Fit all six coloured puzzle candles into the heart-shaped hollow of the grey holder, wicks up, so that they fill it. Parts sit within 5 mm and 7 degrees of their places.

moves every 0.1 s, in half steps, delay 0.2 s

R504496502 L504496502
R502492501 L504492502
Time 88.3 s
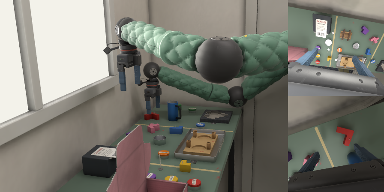C514 R506632687500600500542500591110e624621703 L484571571500600500542500591110e549531463

R502478501e490474494 L504478502e491486511
R503460499e490456494 L504460502e491468511
R504446500e489444495 L504444502e491458511
R504442500e487446495 L504442500e490458513
R504448502e487448495 L504448502e490462513
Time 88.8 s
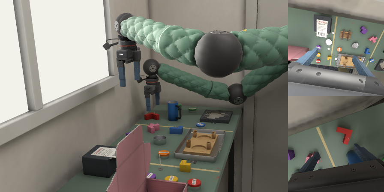C514 R506623687500600500542500591110e624614703 L484563571500600500542500591110e549524463

R502454501e487448495 L504452502e490462513
R502462501e492450494 L501460503e490462513
R502474501e492460493 L502474501e491470511
hold
hold
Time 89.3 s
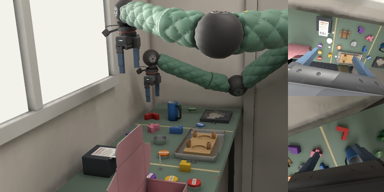C514 R506614687500600500542500591110e624603703 L484554571500600500542500591110e549513463

hold
hold
hold
B500501500
B500504502
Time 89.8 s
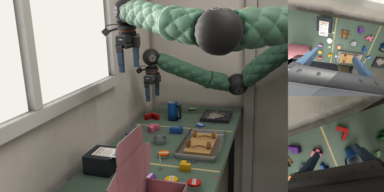C514 R506614687500600500542500591110e624603703 L484554571500600500542500591110e549513463

B500509504
B500514507
B500519509
B499524511
L504496502 B499529513
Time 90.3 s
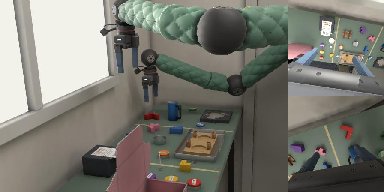C514 R502614679500600500540500592110e620603696 L482554562500600500540500591110e550513455

B499532515
B499536518
B499540519
B499543520
B499546522
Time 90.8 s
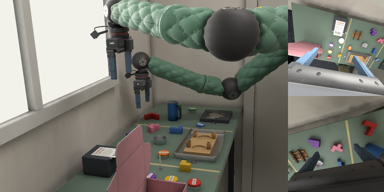C514 R489614647500600500534500594110e607603675 L477554530500600500535500594110e551513430

B499548523
B499551524
B498551524
B498554526
B498553526
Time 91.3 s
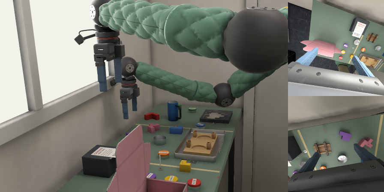C514 R476614609500600500527500596110e591603643 L473554491500600500527500596110e555513395

B498553525
B498553525
B499553525
B499551525
B498550524
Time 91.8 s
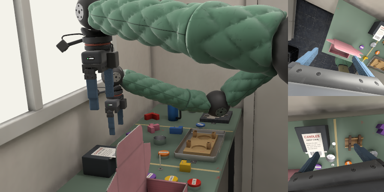C514 R465614563500600500518500598110e576603607 L473554445500600500518500598110e563513356

B498546522
B499544521
B499541520
B499538518
B499534516
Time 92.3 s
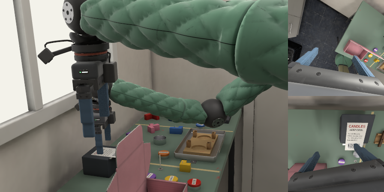C514 R459614522500600500510500599110e566603575 L476554405500600500510500599110e572513324

B500529514
B500525512
B500520509
B499516507
B499511505
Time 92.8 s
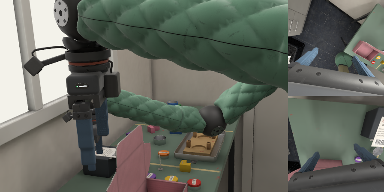C514 R456614496500600500505500600110e561603555 L479554380500600500506500600110e579513304

B500506503
hold
hold
hold
hold
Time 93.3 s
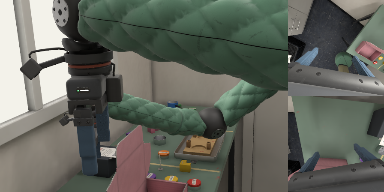C514 R456614491500600500504500600110e560603550 L480554376500600500505500600110e581513300

hold
R509498510e493492506
R514500523500498500495e497492529
R522504546500492500500e499486565
R532506565499486502485e503476598
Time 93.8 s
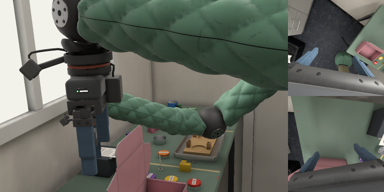C514 R457614493500600500504500600109e560603554 L480554375500600500505500600110e581513300

R540510586500474500500e509462631
R549512596498462499484e513446648
R556514601498456499500e519430659
R563514599498454499485e527426650
R572512594499454497500e541448623
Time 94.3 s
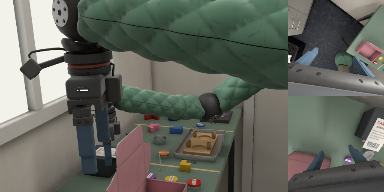C514 R468618514499600500478499597078e566593590 L480554376500600500505500600110e581513300

R579512586499454497492e554472600
R590510576500452500500
R598508566500452500500
R606504552501454498500
R611502539499454497500
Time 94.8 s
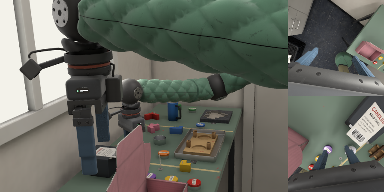C514 R492622536499600501436499577055e582584620 L480554375500600500505500600110e581513300

R613500525498454499500
R618504518500454500500
R614510512501454498500
R607520509501458498500
R583536508499468497500
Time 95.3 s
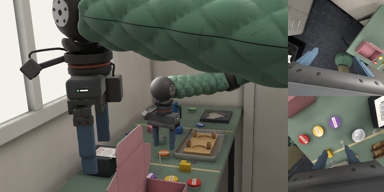C514 R519623540499600500413499549055e600579637 L480554375500600500505500600110e581513300

R560550507498480499500
R533552505500490500500
R514544502
R504528500
R502512501
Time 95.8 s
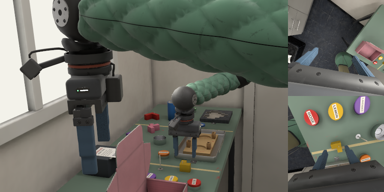C514 R532634541500600500406500533055e610580641 L480554376500600500505500600110e581513300

hold
hold
hold
hold
hold
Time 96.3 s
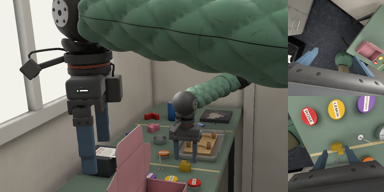C514 R532636541500600500406500533055e610581641 L480554376500600500505500600110e581513300

hold
hold
R504496502
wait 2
R501498503
hold
R499502502
R499508502
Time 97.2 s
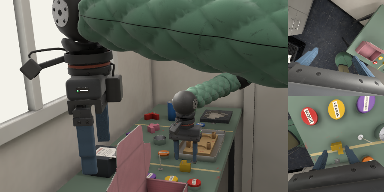C514 R532636541500600500406500533055e610581641 L480554375500600500505500600110e581513300

R499518502
R499526502
R502528501
R502520501
R503510503500500500460
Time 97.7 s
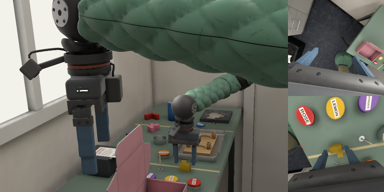C514 R531642541500600500406500533055e610582640 L480554376500600500505500600110e581513300

R503502503500500500460
R502500501500500500460
R502498501
R502498501500500500490
R501498503500500500490
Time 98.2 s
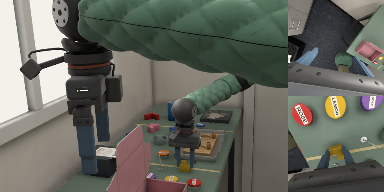C514 R531643542500600500406500533038e611583640 L480554376500600500505500600110e581513300

R502492501500500500490
R501480503
R502458505
R504434510500504500500
R511420526500514500500
R519424553498530499500
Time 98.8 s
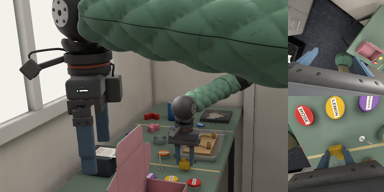C514 R532635542500600501406500534038e610580642 L480554376500600500505500600110e581513300

R527442576498546499500
R530464590500556500500e560448553
R531484593500560500500e564446550
R531494593500562500500
R530498595500562500500
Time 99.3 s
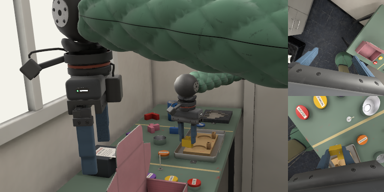C514 R537623559500600500424500565038e624566654 L480554376500600500505500600110e581513300

R530498595500560500500
R530498595500560500500
R532498591500560500500
R531498593502560501500
R532498595502562501500
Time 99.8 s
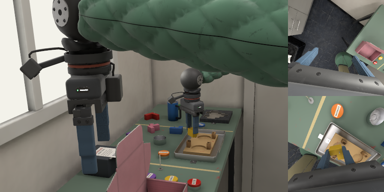C514 R546623585500600500474500597038e643548665 L480554376500600500505500600110e581513300

R531496593500562500500
R533496594500562500500
R531496593500562500500
R531498593500560500500
R531496593500560500500
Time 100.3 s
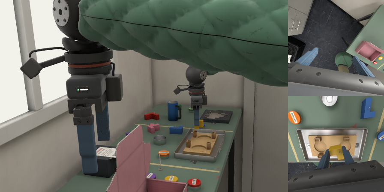C514 R553623608500600500525500597038e657523670 L480554376500600500505500600110e581513300

R533496594500562500500
R532496591500560500500
R532498591500560500500
R530496590502560501500
R530496590502560501500
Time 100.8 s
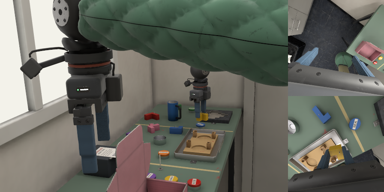C514 R562623635500600500576500565038e665501669 L480554376500600500505500600110e581513300

R532496591500562500500
R532496591500562500500e517478496
R531494593500562500500
R532496591502560501500
R533498594502560501500
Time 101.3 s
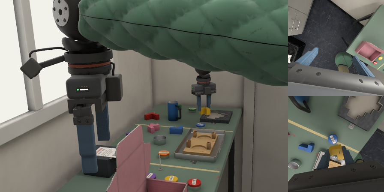C514 R569623656500600500598500520038e670490667 L480554376500600500505500600110e581513300

R533500594500560500500
R531506588500550500500
R529520581500534500500
R523532561503518499500
R512538533
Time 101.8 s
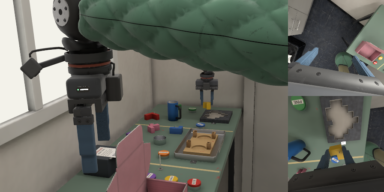C514 R578625683500600499595500468038e672486666 L480554376500600500505500600110e581513300

R504532510
R503520499500500500500
R503506497
R503498497
hold
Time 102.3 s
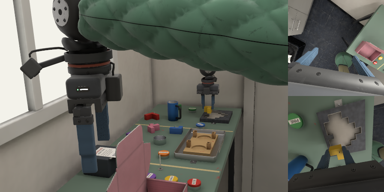C514 R579633687500600500594500465038e670491667 L480554376500600500505500600110e581513300

hold
hold
hold
hold
R502494496
hold
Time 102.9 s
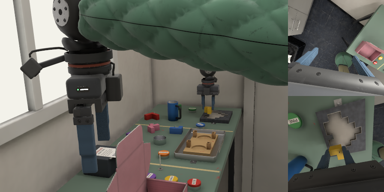C514 R579633687500600500594500465038e670491667 L480554376500600500505500600110e581513300

hold
hold
R500498496
R499502493
R499508493
R502512496
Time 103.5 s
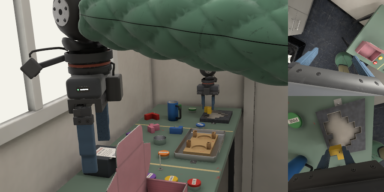C514 R579633687500600500594500465038e670491668 L480554376500600500505500600110e581513300

R503516499
R503518499
R501520498
R501520498
R503514499
